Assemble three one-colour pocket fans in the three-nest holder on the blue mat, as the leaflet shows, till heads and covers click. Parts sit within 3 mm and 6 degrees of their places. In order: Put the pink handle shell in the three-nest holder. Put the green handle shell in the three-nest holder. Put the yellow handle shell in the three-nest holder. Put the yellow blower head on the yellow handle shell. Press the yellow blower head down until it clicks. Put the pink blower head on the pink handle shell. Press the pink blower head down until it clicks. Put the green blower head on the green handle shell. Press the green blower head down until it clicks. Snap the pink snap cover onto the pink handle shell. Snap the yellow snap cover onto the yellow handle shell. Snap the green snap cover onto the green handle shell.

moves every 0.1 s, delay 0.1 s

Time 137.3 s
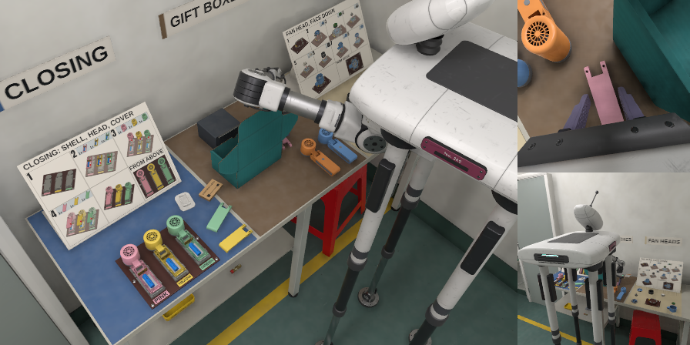C550 R527821562515592465408501461051e501717508

R500500500500500500460
R501500500500500500462
Re501497502
hold
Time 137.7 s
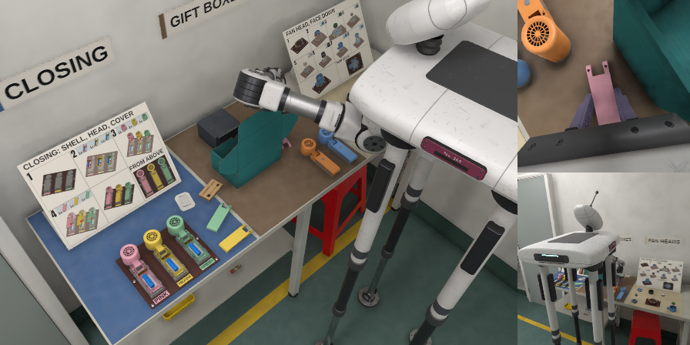C550 R527821562515593465408501461037e501717508

hold
hold
R497489505
R495475510
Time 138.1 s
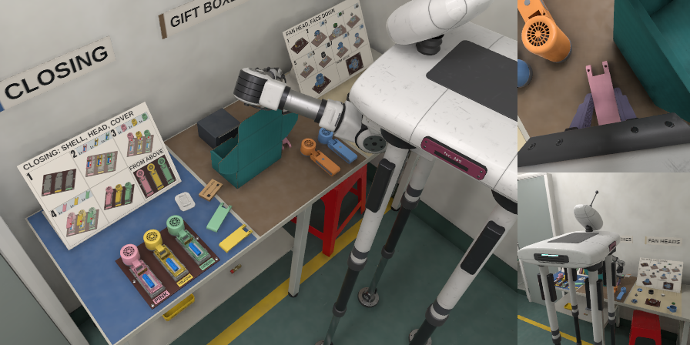C550 R527820562515592465408501461037e501717509

R493461514
R493453517501501500500e502488496
R490448520503504500500
R488448521506508500500e501490492
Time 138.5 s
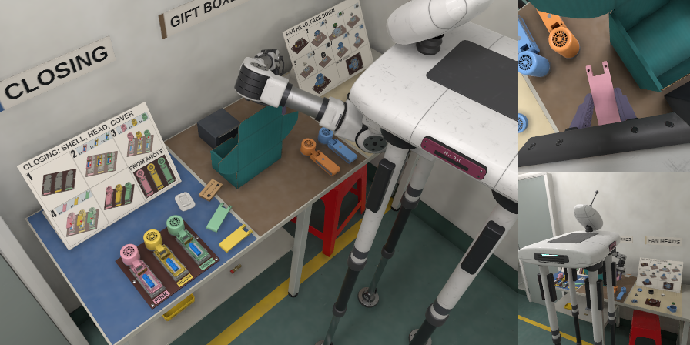C550 R524803569515593466407501462037e502711508

R486449521511517501500e500491486
R483452521517526502500e496500478
R482457520519531504500e495503475
R481462518519532507500
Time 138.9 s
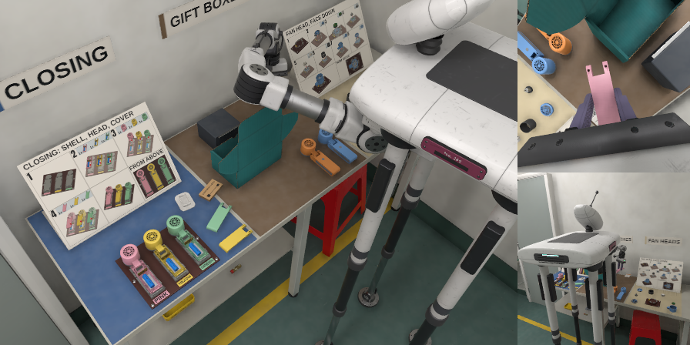C550 R517781578505598482400504491037e502708501

R483466517518533509500
R484468516517533511500
R484470515515532513500e501493479
R485472514513529514500e502492481
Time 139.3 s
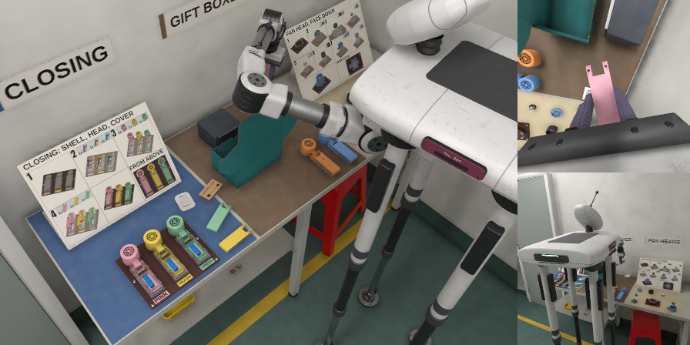C550 R510767585489599510409486538037e501707491

R489477511509522512500
R492484507506515509500
R496492504503508505500
hold
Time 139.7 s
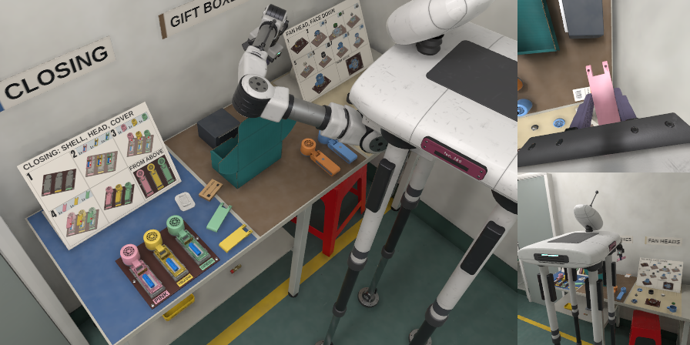C550 R506758589479594527427467560037e501705485

hold
R500500500
hold
B500501500
B500503500
B499506500
B499509500
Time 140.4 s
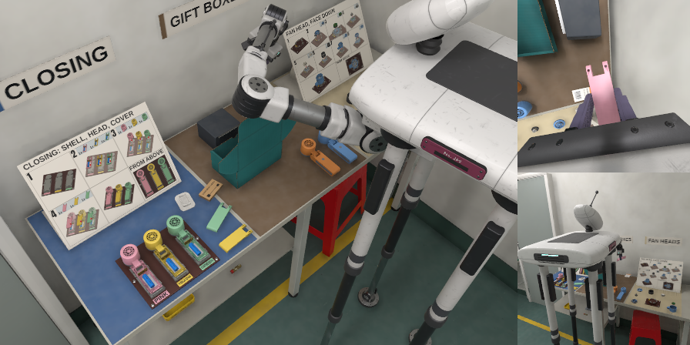C550 R505758589479594527428467561037e501705484

B499511500
B499513500
B499515500
B498518499
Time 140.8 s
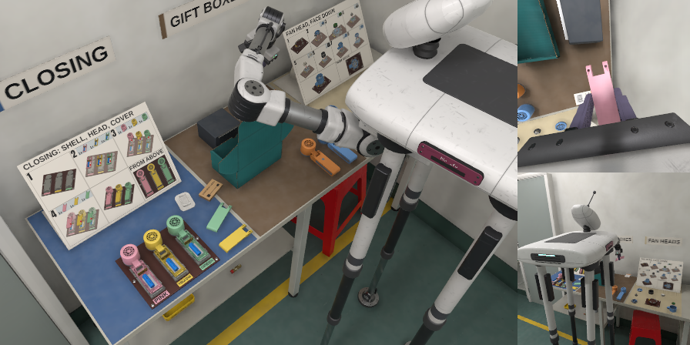C550 R502758585479594527428467560037e498705481

B498520499
B498522500
B498524500
B497527500
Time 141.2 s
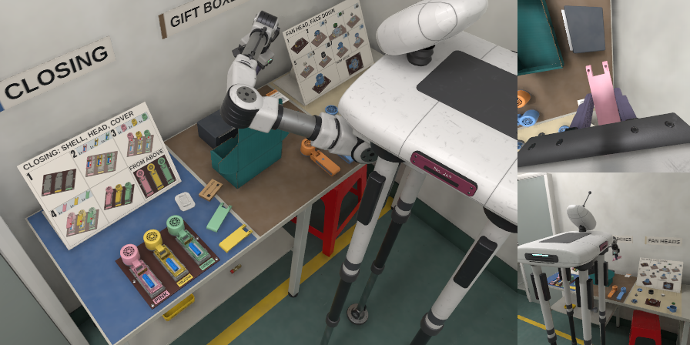C550 R498758579479594527428467561037e493705474

B497529499
B497530500
B497532500
B497534500
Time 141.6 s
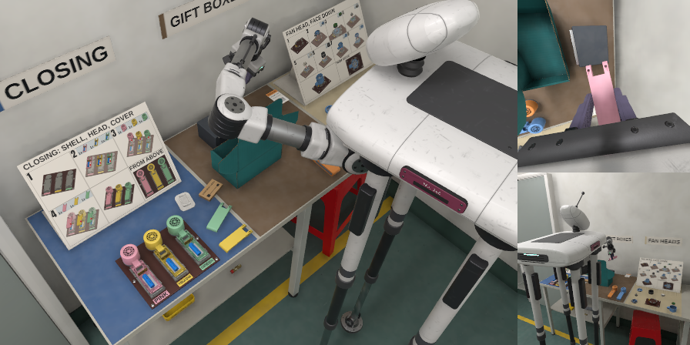C550 R491758569479594527428467561037e486705464

B497536499
B497537499
B496538499
B496540500
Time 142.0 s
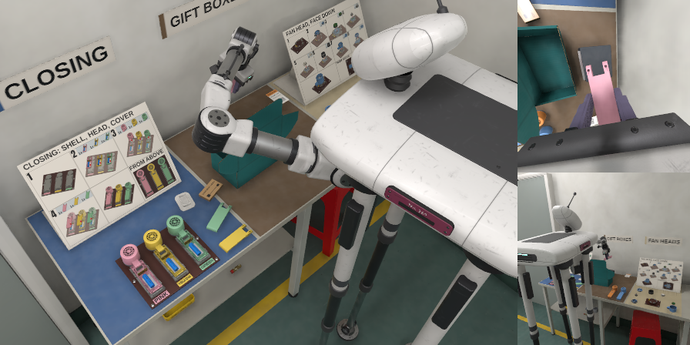C550 R482758557479594527428467561037e477705452

B496541500
B496542499
B496543499
B496544499
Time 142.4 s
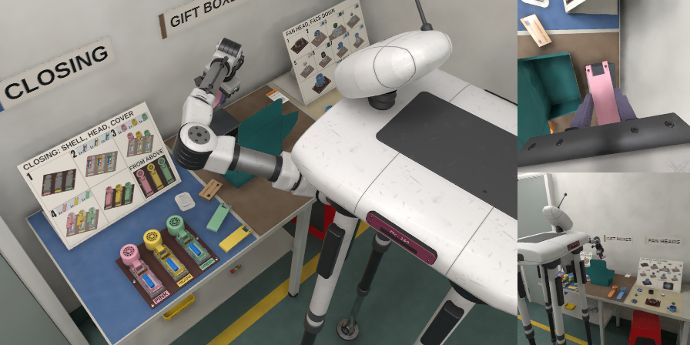C550 R471758543479594527428467561037e466705438

B496545500
B496546500
B496546500
B495546499
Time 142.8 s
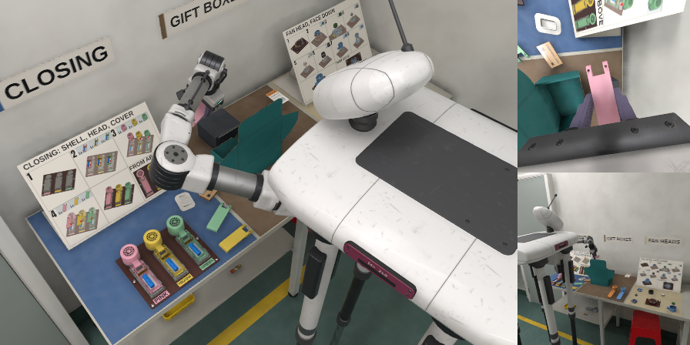C550 R460758528479594527428467561037e455705423

B495546499
B496547499
B496547500
B496547500
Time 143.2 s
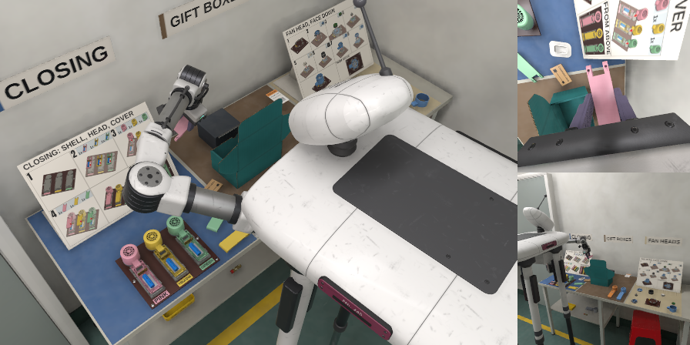C550 R448758512479594527428467561037e443705407

B496546499
B496546499
B495545499
B495545500
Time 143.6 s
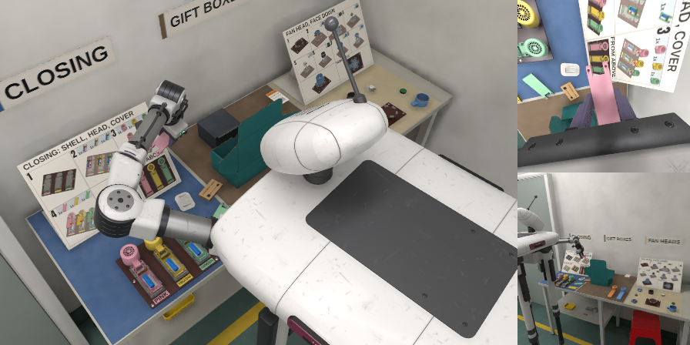C550 R436758496479594527428467561037e431705391

B496544500
B496543499
B496542499
B496541499
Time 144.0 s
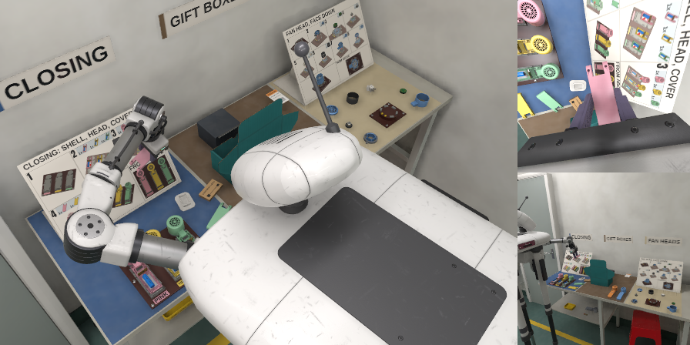C550 R425758481479594527428467561037e419705376

B497539500
B497538500
B496536500
B496535499
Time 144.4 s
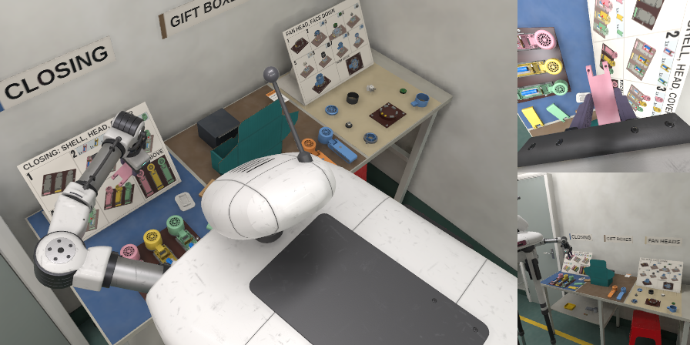C550 R414758467479594527428467561037e409705363

B497534499
B497532499
B497530500
B498528500
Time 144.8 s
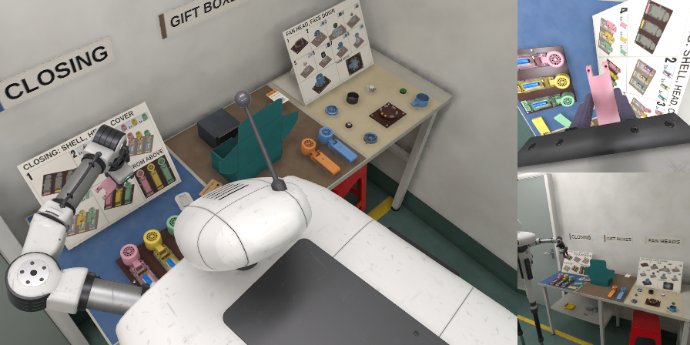C550 R406758456480594527429467562037e400705351

B498526500
B498523500
B498521500
B498519499
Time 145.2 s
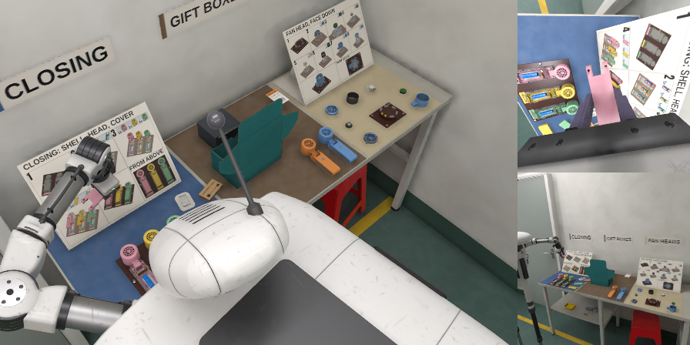C550 R399758447480594527429467562037e393705342

B498517499
B498515500
B499513500
B499510500
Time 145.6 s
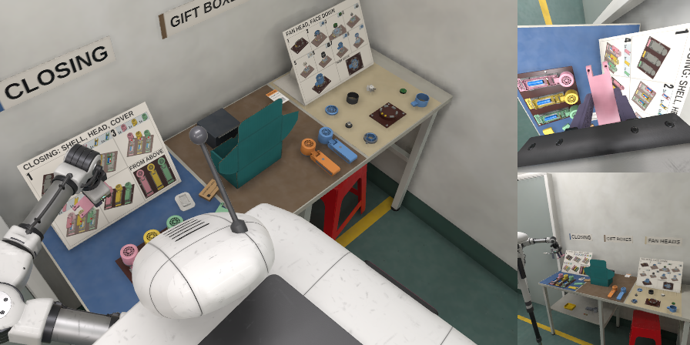C550 R395758441480594527429467562037e389705336

B499508500
B500505500
hold
hold
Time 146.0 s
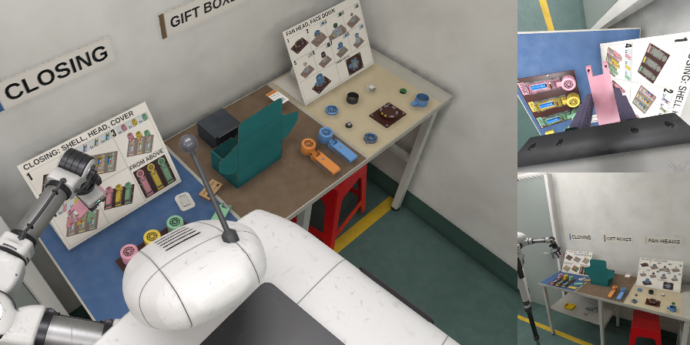C550 R392758438480594527429467562037e386705334

hold
hold
hold
hold
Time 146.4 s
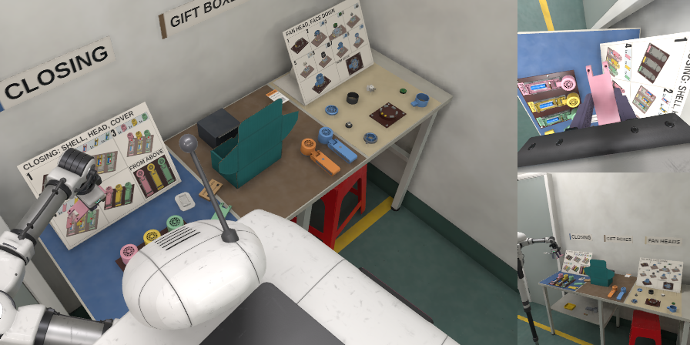C550 R392758438480594527429467562037e386705334

hold
R507508495498509503500
R514517490496519506500
R521527485494528509500e498507491
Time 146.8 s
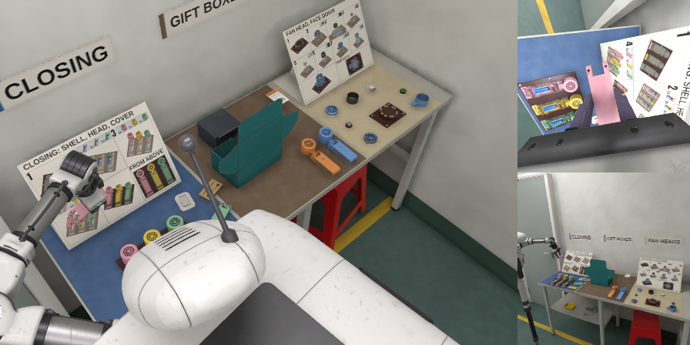C550 R394760437479594527436466569037e386705333

R526533482492534510500e498506491
R529536480491537511500e498507492
R529536479491538512500e498507494
R529536479491539512500e499505497
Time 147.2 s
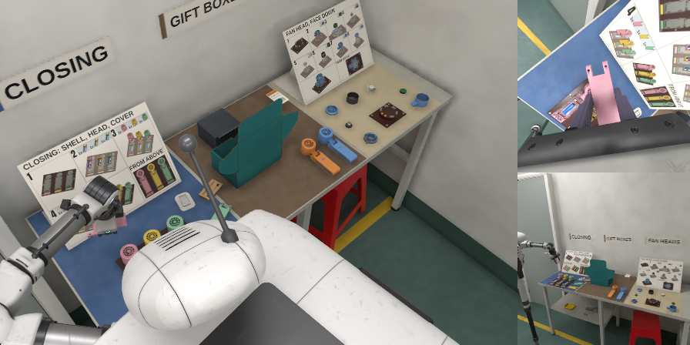C550 R405774429478594527483469594037e385708330

R529536480491538512500e499503501
R529537480491537512500
R527537481491536511500
R526539482491534510500
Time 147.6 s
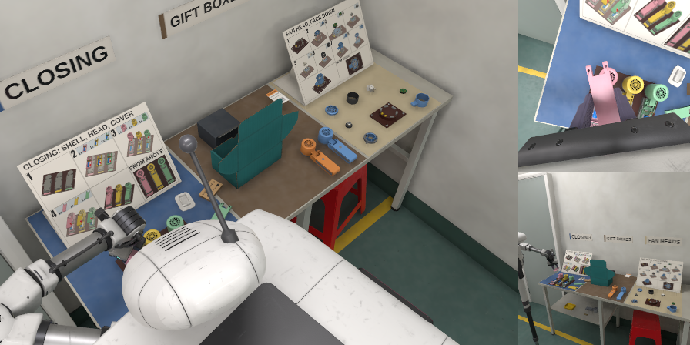C550 R417790420476593528542484589037e385710330

R524539483492531510500
R517535488494522507500e498508518
R510528493496512504500
R504515497
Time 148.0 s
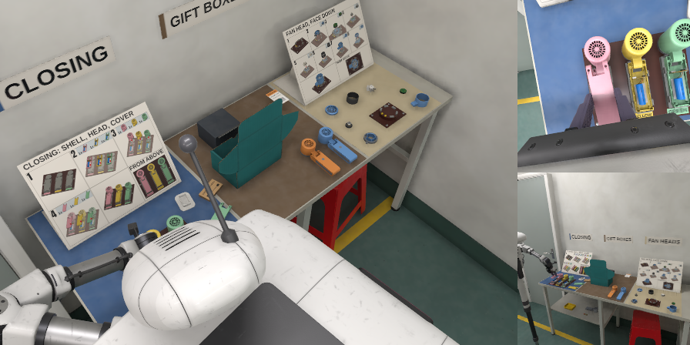C550 R426806414476593528574499567037e384714337

R501505499500501500500
hold
R500500500500500500500
hold
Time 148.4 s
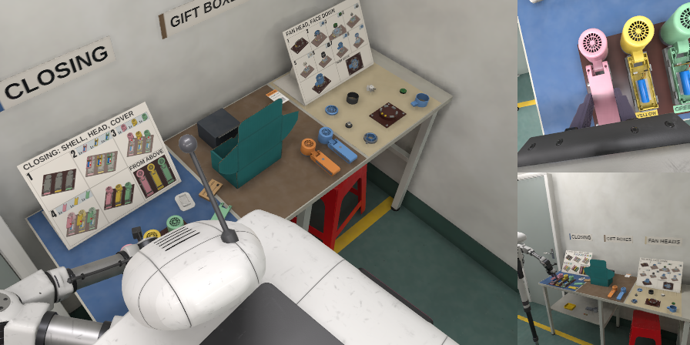C550 R427808414476593528576500565037e383716338

R498506501500501500500
R496513502
R497514502500501500500
R499510501
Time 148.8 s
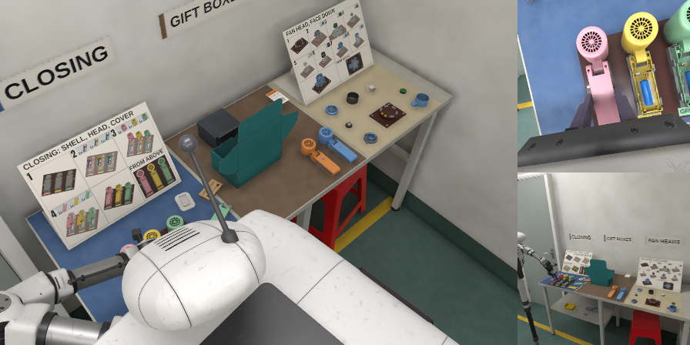C550 R426812414476593528576500565037e383718339

R500508500
R500509500
R500510500
R500514500
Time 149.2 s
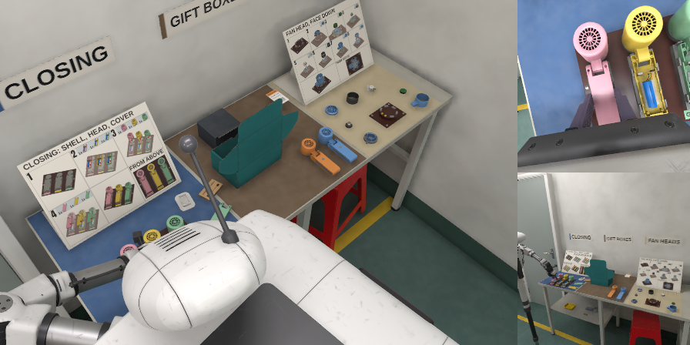C550 R425814414476593529577500564037e382720340

R500514500
R500514500
hold
hold
R500507500499500499500
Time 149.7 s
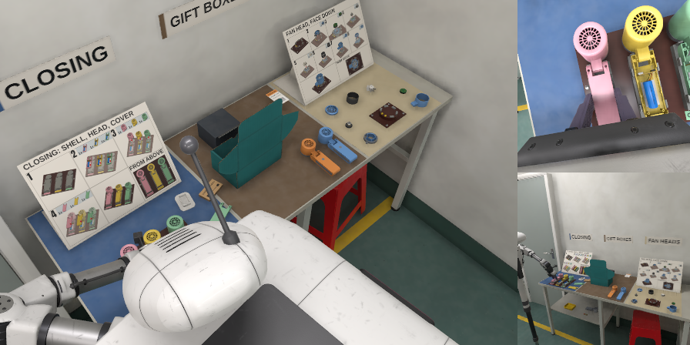C550 R425814414475592530576500565037e382721340

R500501500500500500512
R500500500
hold
hold
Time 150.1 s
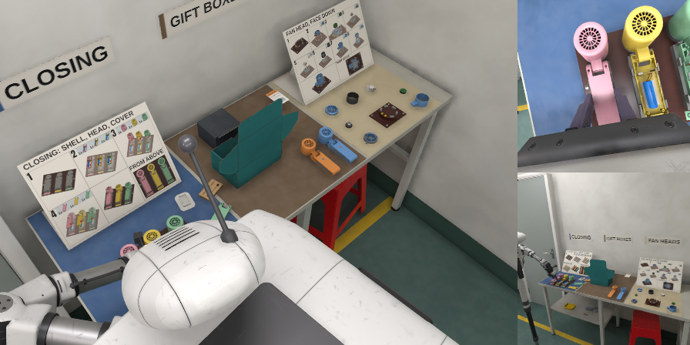C550 R425814414475592530576500565037e382721340

hold
hold
hold
hold
R506488498499502500507
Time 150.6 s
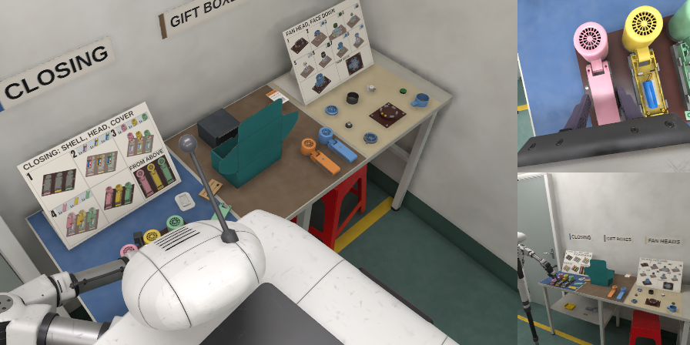C550 R425814414475592530576500565049e382721340

R515477499498506500500
R531478509496518501500
R546486522494530501500
R554494531493538501500
